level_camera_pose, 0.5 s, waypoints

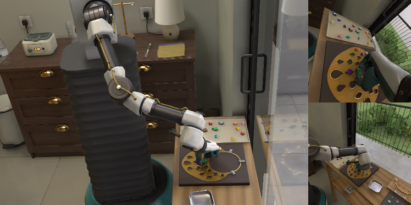R 97 1062 1177, 0 100 0, 63 0 78, 5, tips 18 32 107, 18 59 109, 7 45 65, -10 42 57, -22 41 52. Base. Camera 1086, -6 54 84, 99 10 0
R524766544500600500563500578005t500500500i500500500m500500500r500500500l500500500 B500500500

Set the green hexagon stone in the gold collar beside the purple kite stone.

R524766544500600500563500578001t500503498i501496497l501499501 B501500500
